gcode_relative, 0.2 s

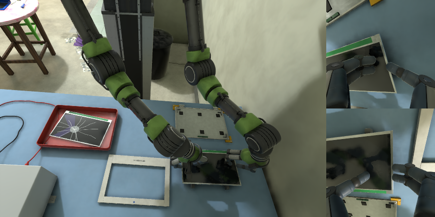R 582 224 37, 2 15 -99, -13 -98 -15, 43, tips 0 -30 129, 12 30 131, -12 30 131. L 596 418 38, -14 -23 -96, 50 82 -27, 20, tips 0 20 130, 12 -18 130, -12 -17 131. Base. Camera 783 37 712, -58 14 -80, 11 99 9

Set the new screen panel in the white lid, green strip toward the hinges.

T1 G91 G1 X-38.6 Y5.1 Z0.1 A0.0 B0.0 C0.0 S28.1
T2 G91 G1 X-39.2 Y5.2 Z0.3 A0.0 B0.0 C0.0 S5.2
